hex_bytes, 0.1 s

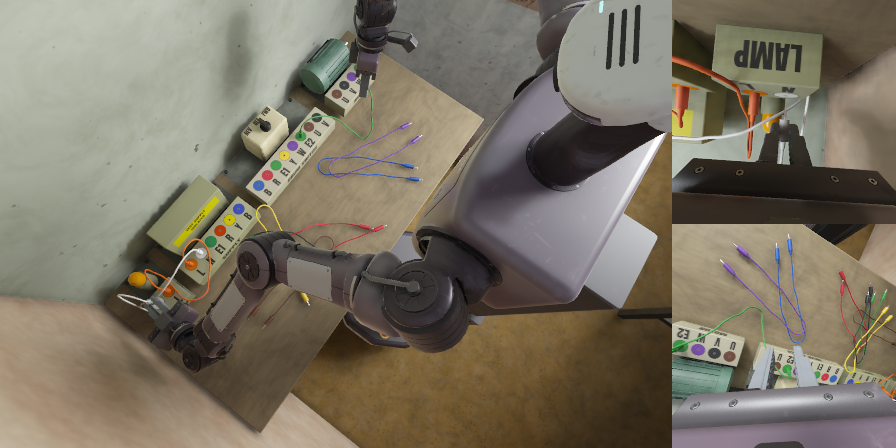R 111 848 576, -1 97 -25, -17 -25 -95, 24. L -420 1020 49, -75 37 55, -59 0 -80, 11. Base. Camera 1939, 4 97 25, 100 -5 0

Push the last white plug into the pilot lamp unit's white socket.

800800800800800800C8F800800800800800800FFF800800800
